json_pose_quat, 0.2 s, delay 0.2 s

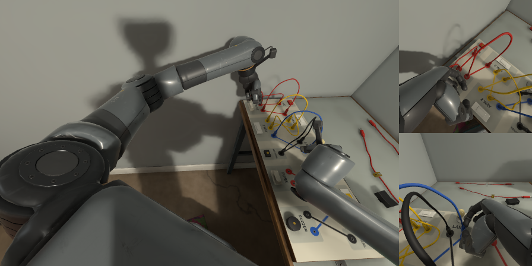R 560 -186 871, 55 32 -77, 42 -90 -7, 0, tips 17 34 108, 25 55 109, 6 45 63, -14 43 56. L 651 34 911, -52 -49 -70, -80 -1 60, 10, tips 17 -28 108, 26 -65 109, 6 -44 74, -13 -40 67. Base. Head 28 52. Camera 131 15 1332, 53 30 -79, 47 -88 -2
{"right": {"position": [0.560, -0.186, 0.871], "rotation": [0.107, -0.922, -0.191, -0.320], "gripper": 0.000, "thumb": [0.017, 0.034, 0.108], "index": [0.025, 0.055, 0.109], "middle": [0.006, 0.045, 0.063], "ring": [-0.014, 0.043, 0.056]}, "left": {"position": [0.651, 0.034, 0.911], "rotation": [0.385, 0.710, -0.588, -0.046], "gripper": 0.010, "thumb": [0.017, -0.028, 0.108], "index": [0.026, -0.065, 0.109], "middle": [0.006, -0.044, 0.074], "ring": [-0.013, -0.040, 0.067]}, "base": [0.000, 0.000, 0.000], "head": [0.490, 0.908]}

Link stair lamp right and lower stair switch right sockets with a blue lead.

{"right": {"position": [0.561, -0.187, 0.866], "rotation": [0.113, -0.916, -0.191, -0.334], "thumb": [0.020, 0.050, 0.099], "index": [0.024, 0.041, 0.099], "middle": [0.006, 0.044, 0.064]}, "left": {"position": [0.652, 0.034, 0.911], "index": [0.025, -0.065, 0.109], "middle": [0.006, -0.044, 0.075], "ring": [-0.013, -0.041, 0.066]}}
